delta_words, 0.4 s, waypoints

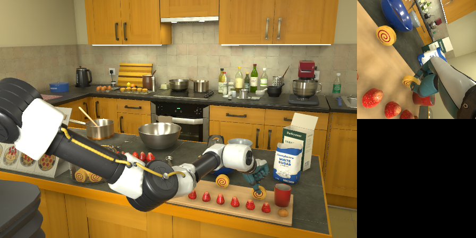R 270 501 970, 42 90 7, 28 -20 94, 3, tips 15 32 124, 16 56 125, 6 44 72, -10 40 63, -21 39 57. Base. Camera 557, 0 25 97, 100 1 0

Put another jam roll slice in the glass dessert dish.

R left 41 up 51 away 16 tipnear 1 ccw 2 tipleft 1 close 3t501511497i502490497m500500495r500500495l500501496 B500500500
